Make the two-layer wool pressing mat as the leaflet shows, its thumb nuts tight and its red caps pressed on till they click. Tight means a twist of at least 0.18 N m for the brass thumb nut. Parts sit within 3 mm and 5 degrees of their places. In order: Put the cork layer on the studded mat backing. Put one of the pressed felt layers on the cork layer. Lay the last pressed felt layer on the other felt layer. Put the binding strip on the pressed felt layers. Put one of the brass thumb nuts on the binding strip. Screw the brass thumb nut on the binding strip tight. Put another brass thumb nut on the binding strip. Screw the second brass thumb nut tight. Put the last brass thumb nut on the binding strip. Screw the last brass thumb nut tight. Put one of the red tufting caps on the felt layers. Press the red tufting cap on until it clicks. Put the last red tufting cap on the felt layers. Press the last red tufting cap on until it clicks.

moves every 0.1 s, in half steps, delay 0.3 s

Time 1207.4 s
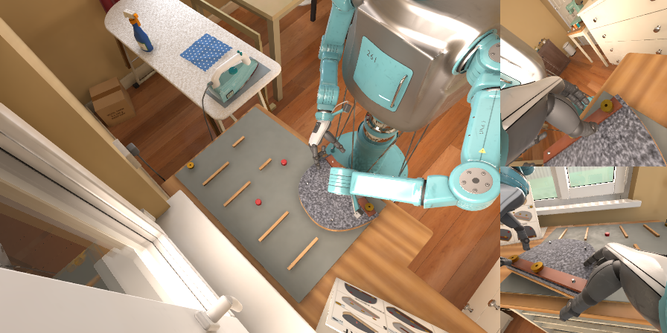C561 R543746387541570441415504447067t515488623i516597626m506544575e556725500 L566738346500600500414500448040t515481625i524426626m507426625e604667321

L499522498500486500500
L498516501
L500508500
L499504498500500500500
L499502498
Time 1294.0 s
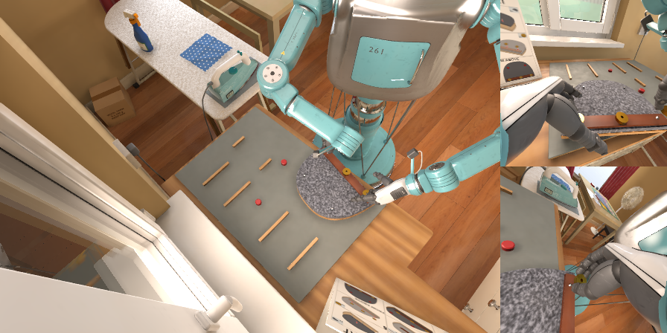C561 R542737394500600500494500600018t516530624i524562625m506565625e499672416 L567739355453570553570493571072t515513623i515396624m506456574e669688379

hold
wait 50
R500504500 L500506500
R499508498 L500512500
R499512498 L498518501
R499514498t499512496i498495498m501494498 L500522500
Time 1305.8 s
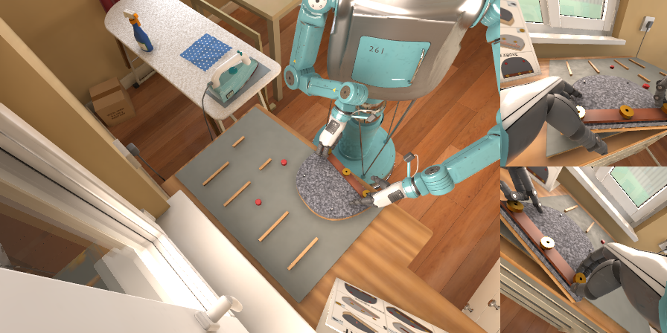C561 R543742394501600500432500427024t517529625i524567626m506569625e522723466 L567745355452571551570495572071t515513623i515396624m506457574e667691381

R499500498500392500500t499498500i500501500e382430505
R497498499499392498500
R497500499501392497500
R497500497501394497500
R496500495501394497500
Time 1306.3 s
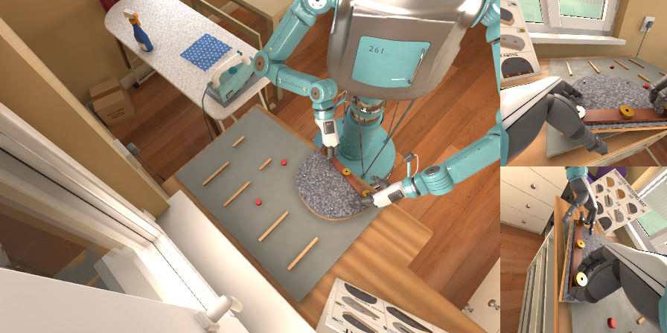C561 R543743395499600500520500402035t516522625i524572626m506572625e494711472 L567745354452571551570495572071t515513623i515396624m506457574e667692381

R496498495499394498500e483464442
R498498495499392498500
R498500496501392497500
R498500495501392497500
R500500496500392500500
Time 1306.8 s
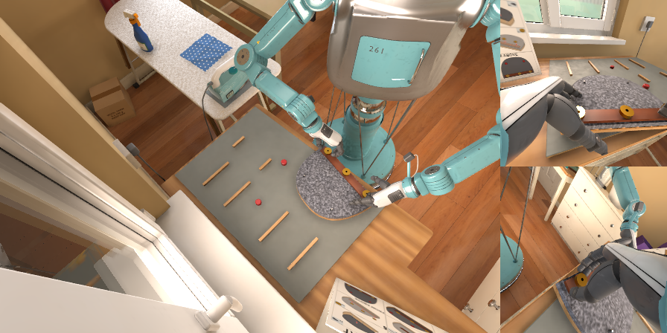C561 R542743395499600500592501460035t515522625i524572626m506572625e479696462 L567745354452571551570495572071t515513623i515396624m506457574e667692381

R500500496500392500500 Lm499498507
R500500496500392500500
R500500496500394500500
R500500496501394502500e547460420
R500500496501392502500e538432415
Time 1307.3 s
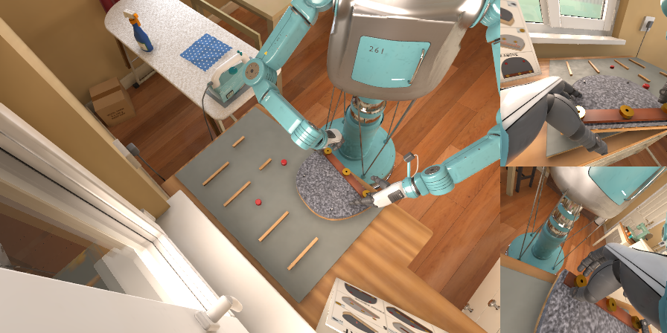C561 R542743395500600499585500553035t515522625i524572626m506572625e487693441 L567745354452571551570495572071t515513623i515396624m506457574e667692381

R499500494499392503500e536418418
R498502495499394503500e541422431 Lm500497506
R498500496501396502500e543428444
R501500497502396499500e543438454
R501502497502406499500 Lm500497506
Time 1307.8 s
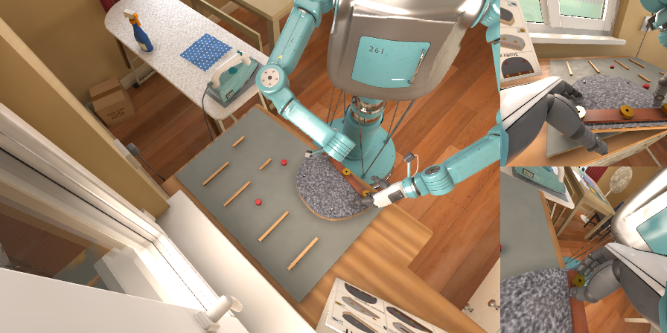C561 R542743394500600499504501600035t515522625i524572626m506572625e498681420 L567745354452571551569495572071t515513623i515396624m506457574e667692381

R499500498500432500500
R499502498500460500500
R499502498500482500500 Lm500497506
hold
hold
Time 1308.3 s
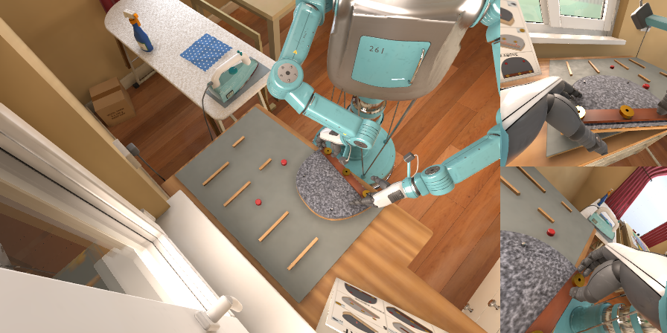C561 R542742394501600500432501574035t515522625i524572626m506572625e507668411 L567745354452571551570495572071t515513623i515396624m506457574e667691381

hold
hold
R498502496
hold
R498502496
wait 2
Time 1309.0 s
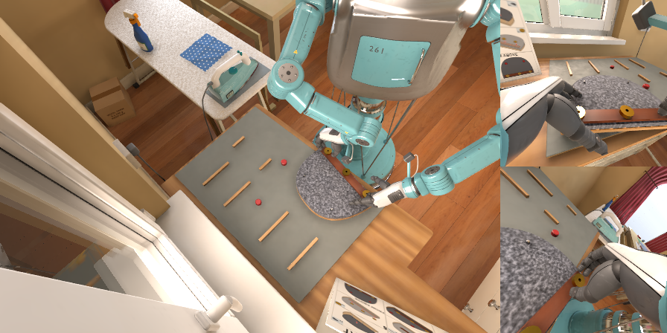C561 R542742394501600500429501570035t515522625i524572626m506572625e507668410 L567745354452571551570495572071t515513623i515396624m506457574e667691381

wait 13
Rt500503500i500497500m500498500 Lm499497505
R499500498t500506500i500492500m500492500
Ri500494500m500490500
R499500498500502500500t500505500i500494500m500495500 Lm500497506
R499502498501516502500t500501500i500499500m500500499
R499502498501534502500t500508498i499497499m500498499e496502502
R499502498500564500500t501514496i499494498m500495498
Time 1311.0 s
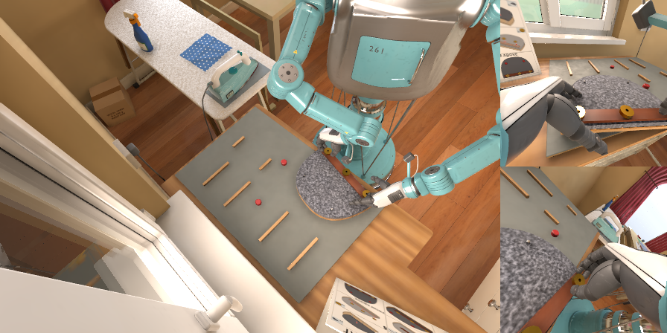C561 R542742394501600500429501570023t516526625i524565626m506564625e507668410 L567745354452571551570495572071t515513623i515396624m506456573e667691381

R497502499499590498500t502517495i499492498m499494498
R497502499502604499500t503518494i499492497m499493497e461516526 Lm500498507
R497502499502606499500t503518494i498492497
R498502501502606499500
R498502501502608499500e436510548
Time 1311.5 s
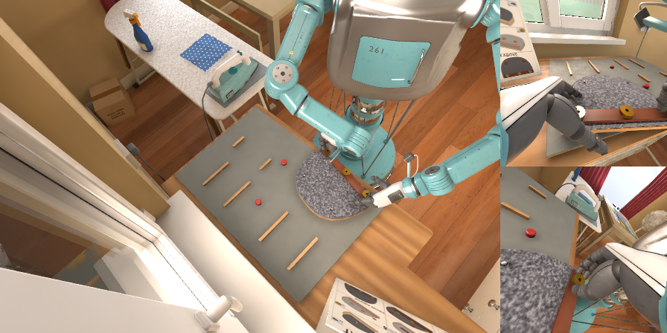C561 R543742394500600499474501597019t514528624i524563625m506563624e504670412 L567745354452571551570495572072t515513623i515396624m506456573e667692381

R498500501502608499500
R498500501500608500500
R498500501500606500500e431500571
R498502501499606498500
R500502500501608497500
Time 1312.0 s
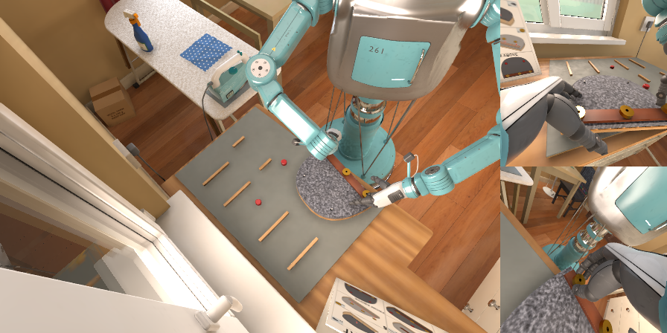C561 R543742394500600500565500576019t514528624i523563625m506562624e490673423 L567745354452571551570495572071t515513623i515396624m506457574e667692381

R498500501501606497500e449486571
R498500501499596498500
R500500500500588500500
R501502502501584497500e482516552
R503500501501582497500e493550562
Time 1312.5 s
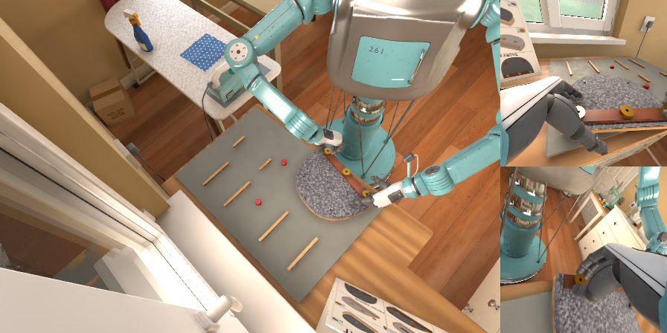C561 R542743394499600500600501491019t514529624i523563625m506563624e475672441 L567745354452571551570495572071t515513623i515396624m506457574e667692381

R503500501499584498500e506578567 Lm500497506
R503502501500594500500e520584559
R500500500500604500500
R499500498498608501500t504516496m500491497
R501500497498608501500 Lm500498506
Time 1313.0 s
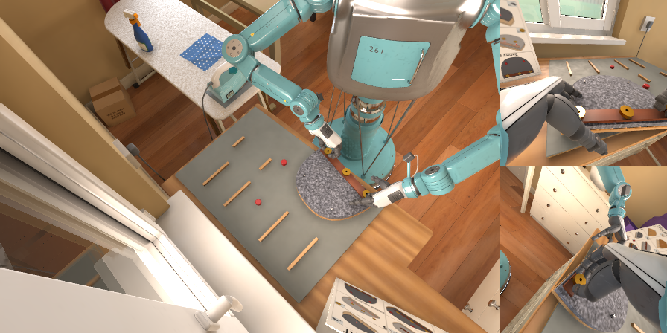C561 R543743394500600501566501425019t514530623i523564625m506564624e471679455 L567745354452571551570495572071t515513623i515396624m506457574e667692381

R501500497498608501500
R501500497500604500500e585576470
R499500498500580500500
R499500498498550501500
R501500497499534503500
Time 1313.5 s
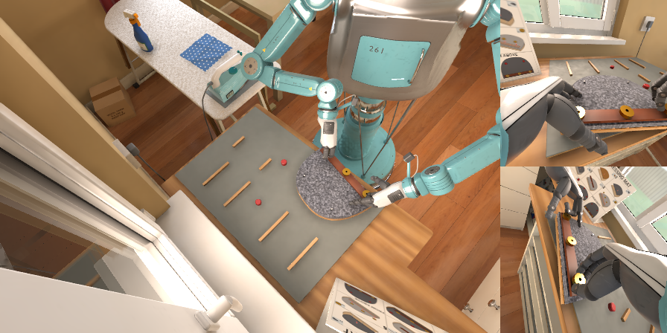C561 R542743394500600500476500403019t516530624i523564625m506563624e485700458 L567745354452571551570495572071t515513623i515396624m507457574e667691381

R501500497501530502500
R501500497500530500500
R501500497500528500500t501516495m500493497
R506496493497526499500t500515495e578552526 Lm499498507
R502498495500530500500t500507498i500496499m500497499e626576562
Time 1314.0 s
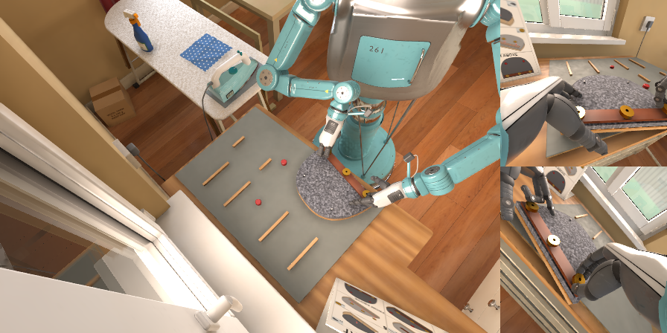C561 R542743394500600500438500421019t516529624i523564625m506562624e498709454 L567745354452571551570495572071t515513623i515396624m507457574e667691381

R497500497500538500500t502500500i500501500m500499500e646566562
R496500500501520502500t502500500i500502500m500501500e598532542
R497502499501488502500t502499500i500503500m500501500
R497502499501450502500t501499500i500503500m500502500
R499502498500420500500t501498500i500503500m500503500 Lm499497506
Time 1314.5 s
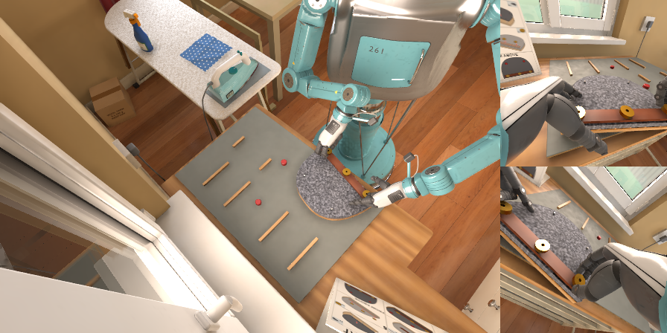C561 R543742394501600500419501442021t514527624i524564625m506563625e521722462 L567745354452571551570495572071t515513623i515396624m506457574e667692381

R499502498498400501500t500495500i500504500m500506500
R499502498498394501500e378454526
R499500498500392500500t499497500i500502500m501504500 Lm500497506
R499500498501392497500i500501500
R500500500501394497500 Lm500497506
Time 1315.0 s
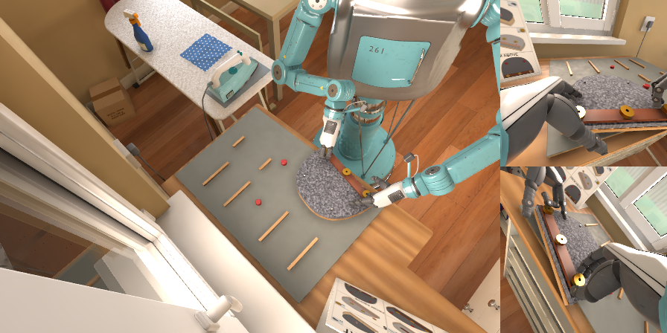C561 R543743394499600500467500406031t516523624i524569625m506569625e511720470 L567745354452571551569495572071t515513623i515396624m505457574e667691381

R499500498501394497500
R499500498501394497500 Lm501497505
R497498497501394497500
R497500497501394497500
R498500496501394497500 Lm500498506
